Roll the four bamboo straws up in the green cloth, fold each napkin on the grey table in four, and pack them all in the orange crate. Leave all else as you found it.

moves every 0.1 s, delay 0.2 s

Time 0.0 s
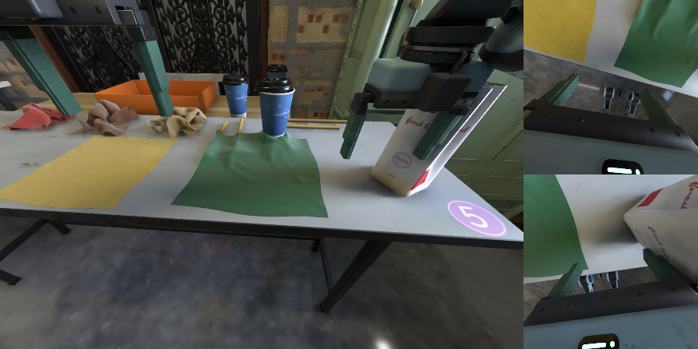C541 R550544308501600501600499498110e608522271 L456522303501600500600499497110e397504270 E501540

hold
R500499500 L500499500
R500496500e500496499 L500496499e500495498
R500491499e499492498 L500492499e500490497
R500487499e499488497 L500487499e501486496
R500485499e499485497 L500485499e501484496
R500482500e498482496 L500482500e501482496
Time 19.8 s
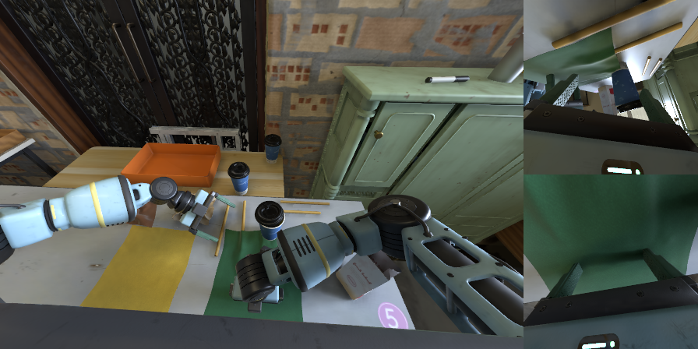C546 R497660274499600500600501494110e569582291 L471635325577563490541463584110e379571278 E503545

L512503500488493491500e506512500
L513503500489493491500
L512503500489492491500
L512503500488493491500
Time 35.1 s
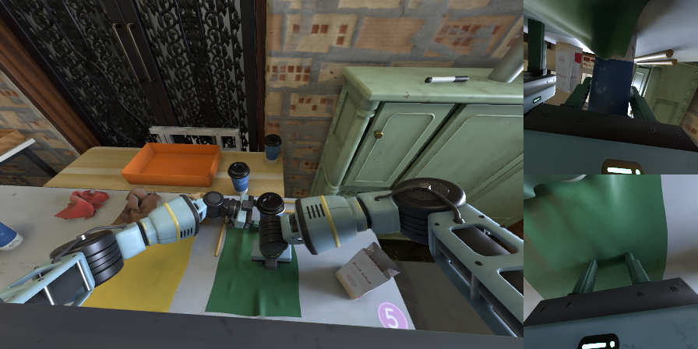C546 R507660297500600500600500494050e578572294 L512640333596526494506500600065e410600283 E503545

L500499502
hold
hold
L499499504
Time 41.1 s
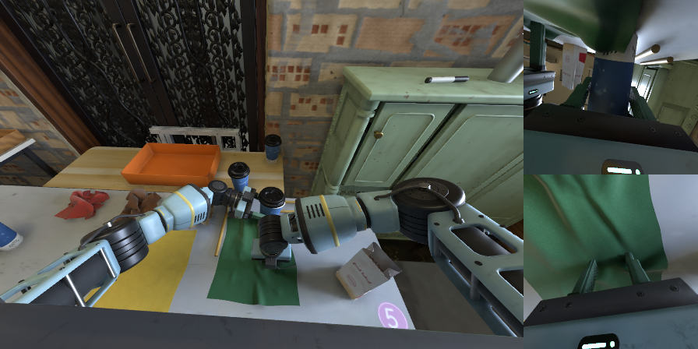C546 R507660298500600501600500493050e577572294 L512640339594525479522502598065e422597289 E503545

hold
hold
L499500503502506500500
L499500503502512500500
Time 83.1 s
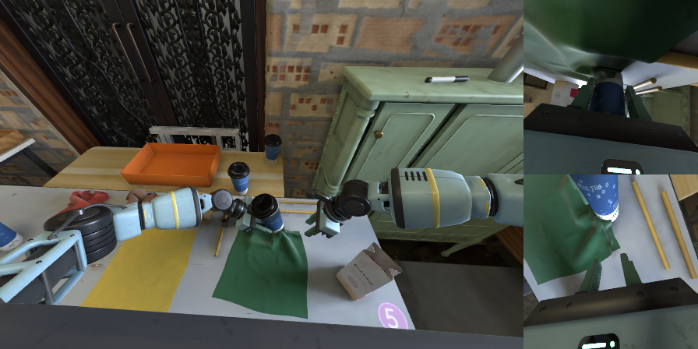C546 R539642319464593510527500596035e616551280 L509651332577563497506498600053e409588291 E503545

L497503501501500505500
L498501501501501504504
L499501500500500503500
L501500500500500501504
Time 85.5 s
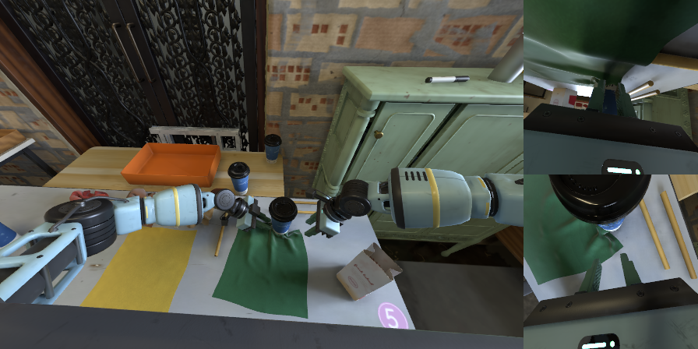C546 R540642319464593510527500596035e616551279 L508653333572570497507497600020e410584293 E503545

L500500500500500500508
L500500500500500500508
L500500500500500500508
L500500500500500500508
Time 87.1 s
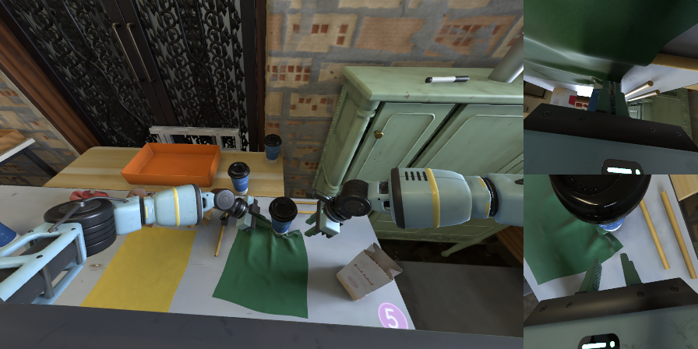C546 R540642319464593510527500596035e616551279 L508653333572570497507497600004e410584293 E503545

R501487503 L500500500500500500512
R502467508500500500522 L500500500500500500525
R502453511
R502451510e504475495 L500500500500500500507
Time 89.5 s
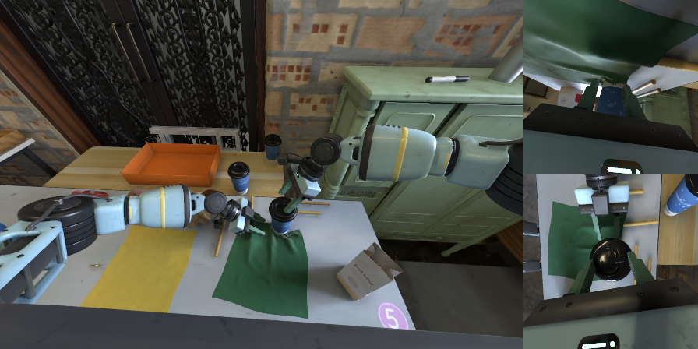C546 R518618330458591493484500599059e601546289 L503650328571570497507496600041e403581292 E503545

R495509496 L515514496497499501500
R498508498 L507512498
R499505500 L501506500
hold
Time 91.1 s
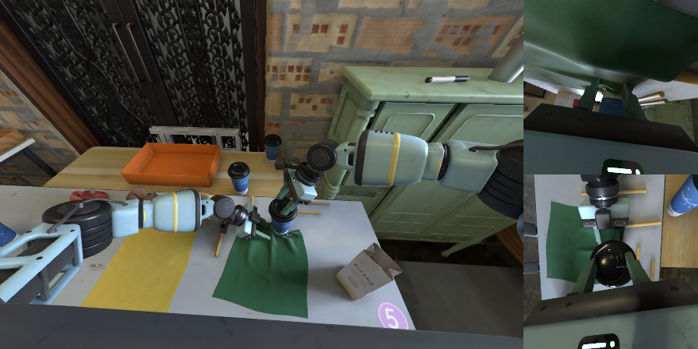C546 R516621329458590493484500599051e600548290 L508656327570571496506500600041e409585293 E503545

hold
hold
hold
L500502501
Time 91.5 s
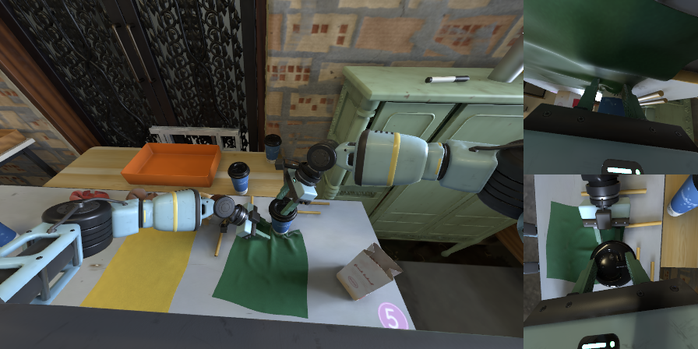C546 R516621329458590493484500599051e600548290 L508656327570571496506500600041e409585293 E503545

L500504501
L500503500
hold
hold
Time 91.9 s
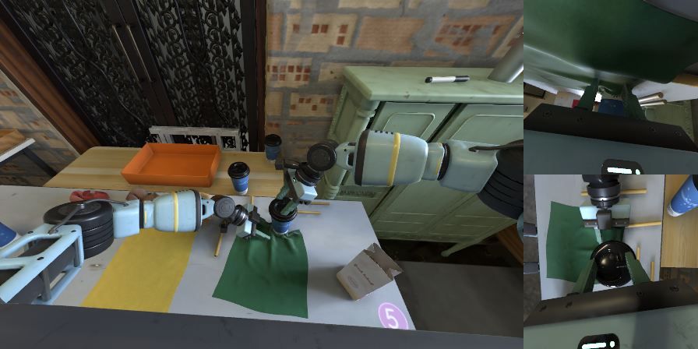C546 R516621329458590493484500599051e600548290 L507657327570571496506500600041e409585293 E503545

hold
L500502500
L500503500
L500503500
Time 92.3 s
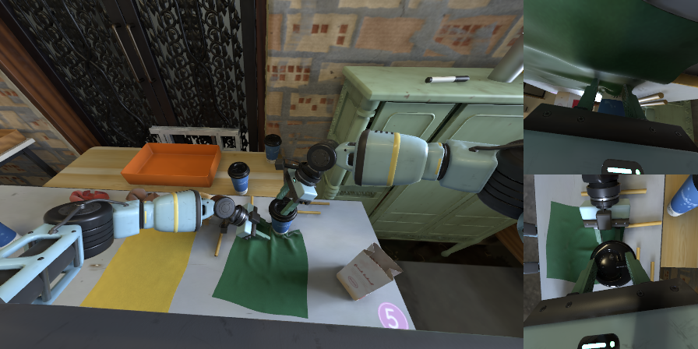C546 R516621329458590493484500599051e600548290 L508657327570571496506500600041e409585293 E503545

hold
hold
hold
hold
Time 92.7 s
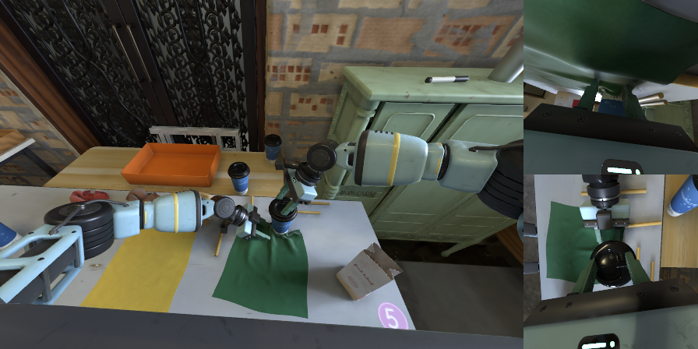C546 R516621329458590493484500599051e600548290 L508657328571571496506500600041e409586293 E503545

hold
hold
L500503500500500501493
hold
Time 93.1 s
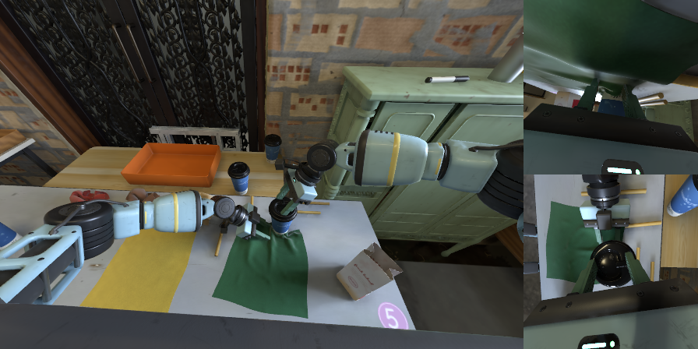C546 R516621329458590493484500599051e600548290 L508657328571571496506500600041e409586293 E503545

hold
hold
L500503500499500500494
hold
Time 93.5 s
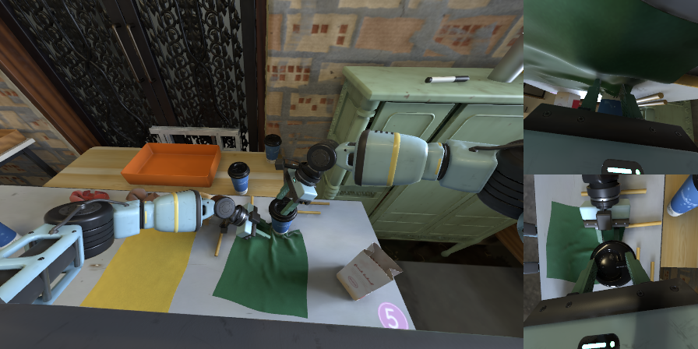C546 R516621329458590493484500599051e600548290 L508657328570571496506500600035e410585293 E503545

hold
hold
L500503500500501501494
hold
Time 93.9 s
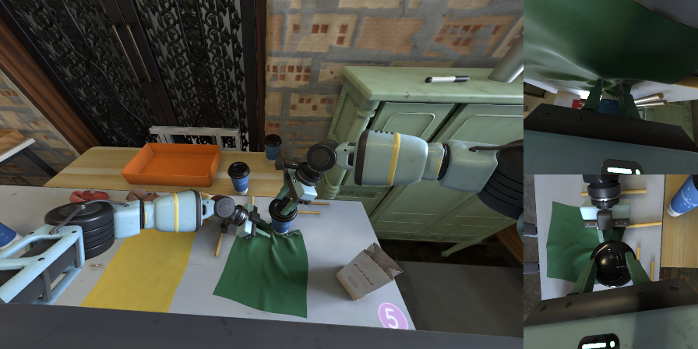C546 R516621329458590493484500599051e600548290 L508657328571570496506500600029e410586293 E503545

hold
hold
L500503499500500500494
hold
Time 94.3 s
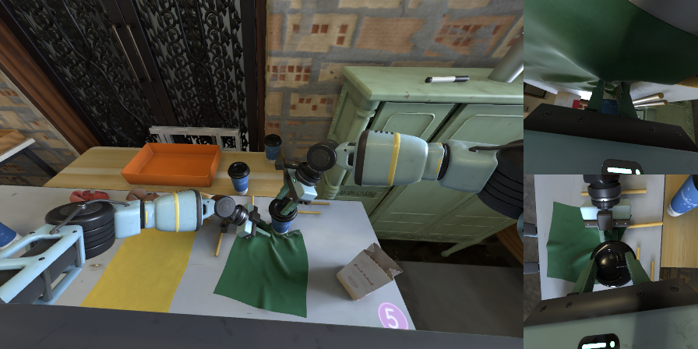C546 R516621329458590493484500599051e600548290 L508657328570571495507500600023e410586293 E503545

L499503499
hold
L499503499499500501493
hold
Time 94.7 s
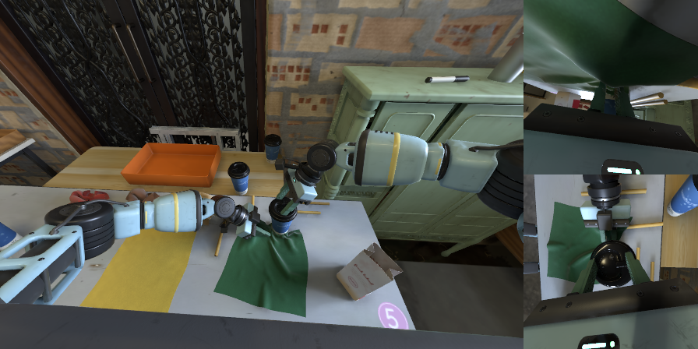C546 R516621329458590493484500599051e600548290 L508657328571570496506499600017e410586292 E503545

hold
hold
L500503500500500500497
hold
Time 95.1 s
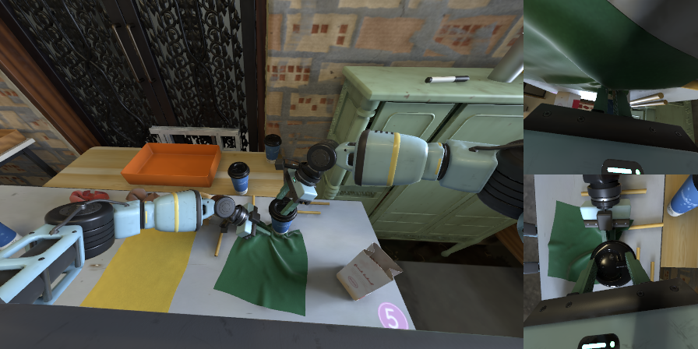C546 R516621329458590493484500599051e600548290 L508657328571571496506500600010e410586293 E503545

L499503499500500501503
hold
L499503499499500501495
hold
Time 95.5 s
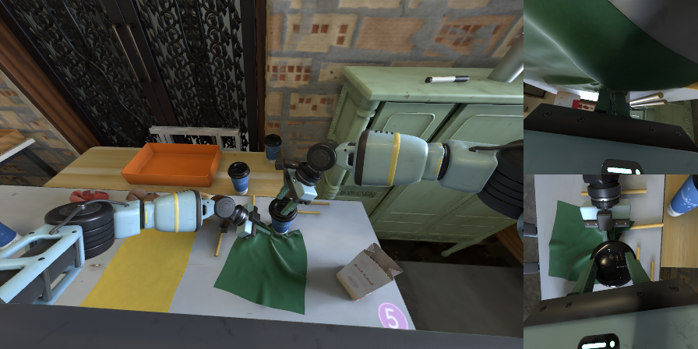C546 R516621329458590493484500599051e600548290 L508657328571571496506499600006e410586293 E503545

hold
hold
hold
hold
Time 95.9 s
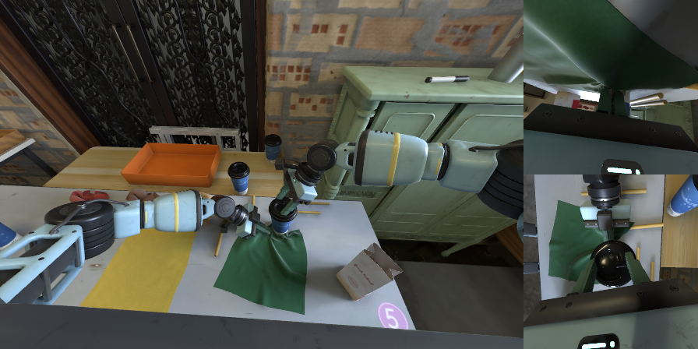C546 R516621329458590493484500599051e600548290 L508657328570571496506500600002e410585293 E503545

hold
hold
L501500500
L503497500
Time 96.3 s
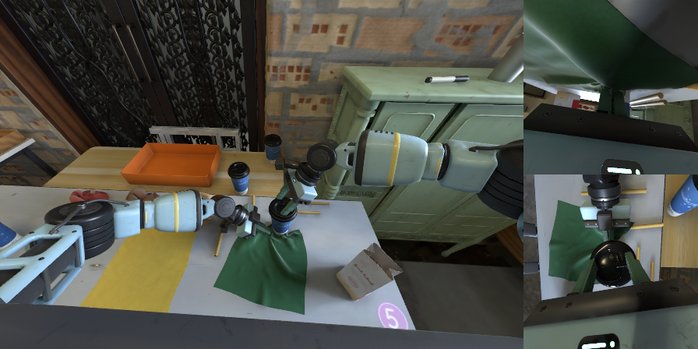C546 R516621329458590493484500599051e600548290 L508657328570571496506500600002e410585293 E503545

L504495501
L503494502
L502496501
hold
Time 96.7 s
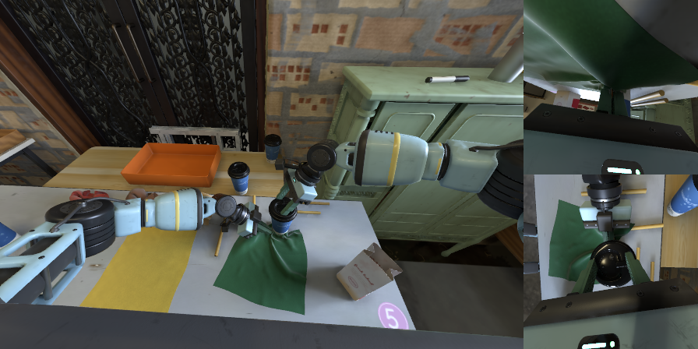C546 R516621329458590493484500599051e600548290 L509655328570571495506500600002e410585293 E503545

L500500500
hold
hold
L501498501
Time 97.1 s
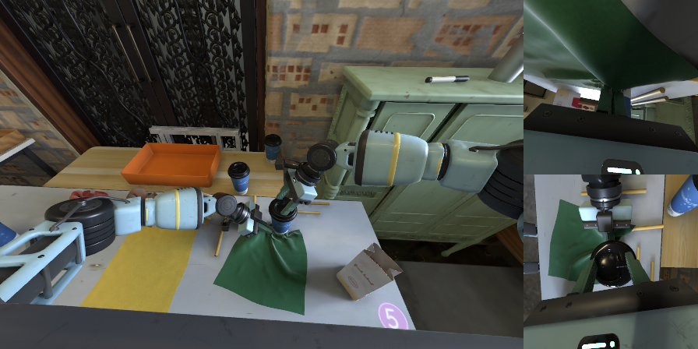C546 R516621329458590493484500599051e600548290 L509654328570571495506500600002e410584294 E503545

L501495501e500494502
L501493500e499493503
L502493500e499495502
Le499498501
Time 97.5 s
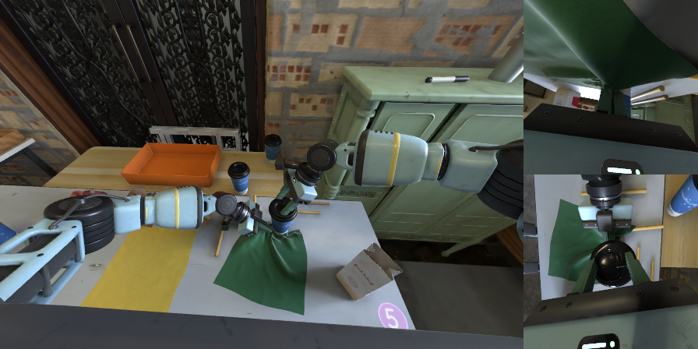C546 R516621329458590493484500599051e600548290 L509653328570572495506500600002e410583294 E503545

L502497500
hold
hold
hold
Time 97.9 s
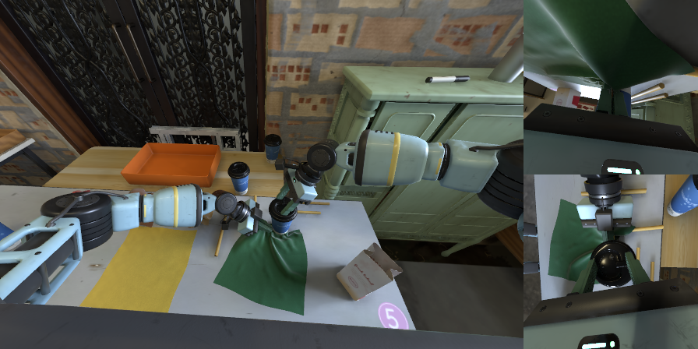C546 R516621329458590493484500599051e600548290 L509652328569572495506501600002e410581295 E503545

L502496500
L502493500
L503492501
L503492501
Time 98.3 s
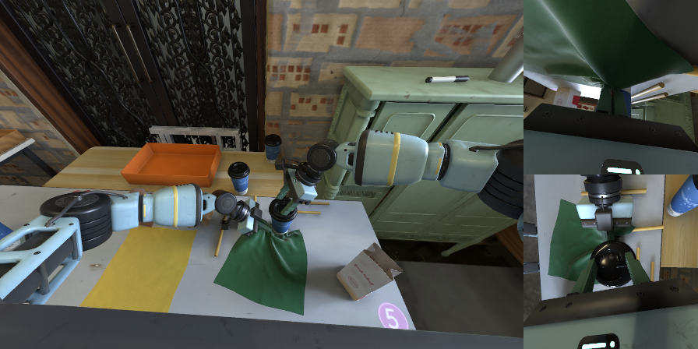C546 R516621329458590493484500599051e600548290 L509651328569572495506501600002e410581295 E503545

hold
hold
hold
hold
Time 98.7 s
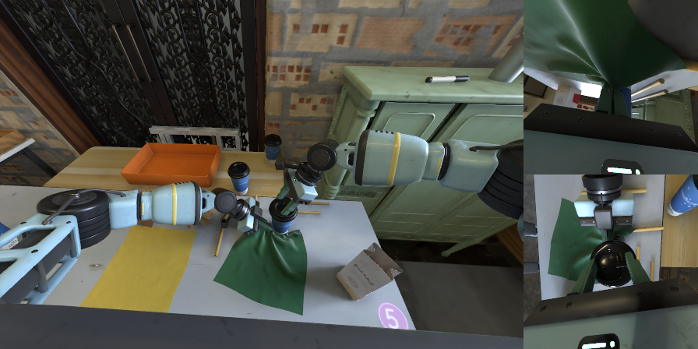C546 R517621329458591493484500599051e600548290 L509650328569572495506501600002e409580295 E503545

hold
hold
L500497500
L497496500
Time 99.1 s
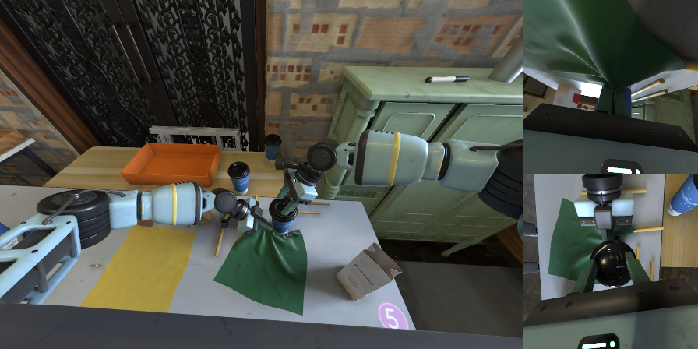C546 R517621329458591493484500599051e600548290 L509650328569572495506501600002e409580295 E503545

L495496500
L493498500
hold
L498500500
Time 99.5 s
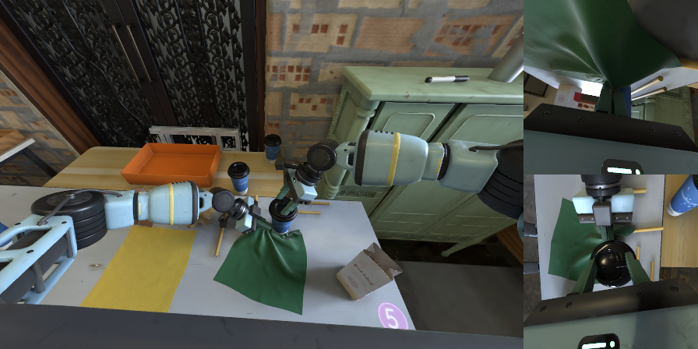C546 R516621329458591493484500599051e600548290 L508648328570571496506500600002e408579295 E503545

hold
L498500500500500500500
hold
L499499500
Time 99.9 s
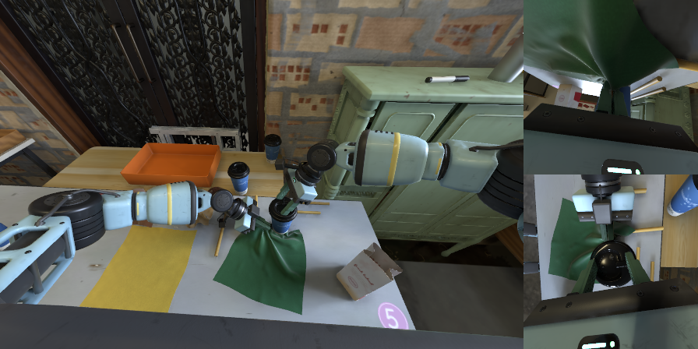C546 R516621329458590493484500599051e600548290 L507648328570571496506500600002e407579294 E503545

L499497500
L498495500
L498494500
L498494500
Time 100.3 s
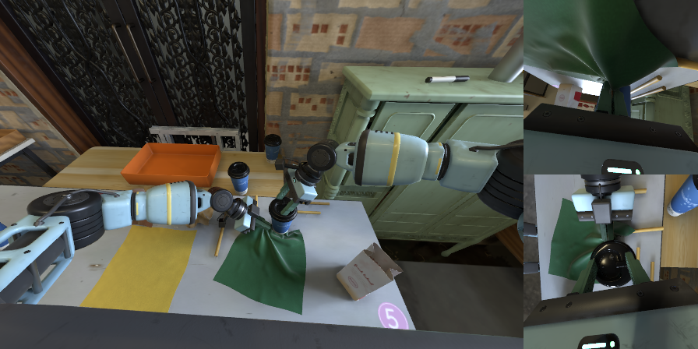C546 R516621329458590493484500599051e600548290 L507647328570571496506500600002e407579294 E503545

hold
hold
hold
L498496501
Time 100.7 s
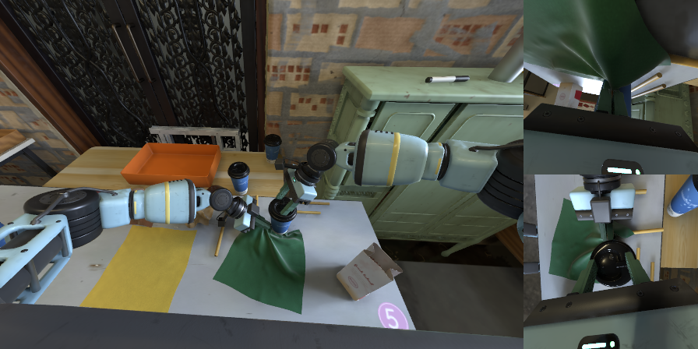C546 R516621329458590493484500599051e600548290 L507646328570571496506500600002e406578295 E503545

L498493501
L498492501
L498493501
L498495501
